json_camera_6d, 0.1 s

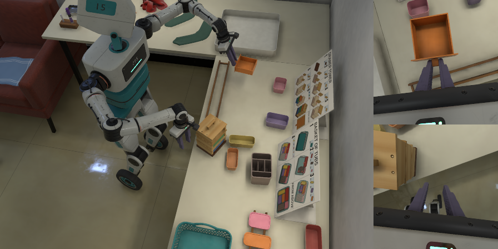R -9 94 1800, 9 59 80, -66 64 -40, 40. L 277 -359 2058, 41 63 66, -38 77 -51, 17. Base. Camera 2470, -7 -58 -81
{"right": {"position": [-0.009, 0.094, 1.800], "rotation": [0.750, 0.490, -0.445, -0.655, 0.643, -0.396], "gripper": 0.040}, "left": {"position": [0.277, -0.359, 2.058], "rotation": [0.828, 0.040, -0.559, -0.380, 0.774, -0.507], "gripper": 0.017}, "base": [0.000, 0.000, 0.000]}

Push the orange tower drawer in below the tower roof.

{"right": {"position": [-0.012, 0.117, 1.808], "rotation": [0.753, 0.504, -0.423, -0.654, 0.641, -0.402], "gripper": 0.040}, "left": {"position": [0.231, -0.328, 2.024], "rotation": [0.810, 0.086, -0.580, -0.433, 0.754, -0.493], "gripper": 0.000}, "base": [0.000, 0.000, 0.000]}
